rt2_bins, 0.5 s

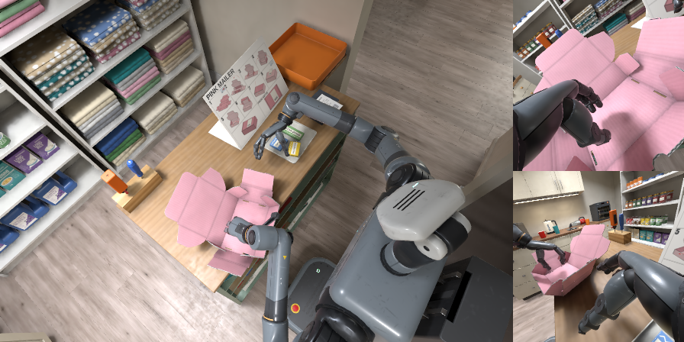R 537 -241 975, -47 60 -65, 73 67 9, 96, tips 17 -13 122, 29 102 125, 6 107 124, -18 107 121. L 453 61 924, 1 -8 -100, -99 -11 0, 46, tips 16 -16 124, 26 -78 124, 6 -78 125, -15 -78 121. Base. Camera 181 250 1970, 32 -35 -88, -80 -59 -6

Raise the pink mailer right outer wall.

0 156 136 127 133 158 68 0 128 128 128 128 128 128 128 128 128 128 128 128 70 98 136 156 139 147 132 128 128 128 128 128 128 128 128 128 128 128 128 128 128 128
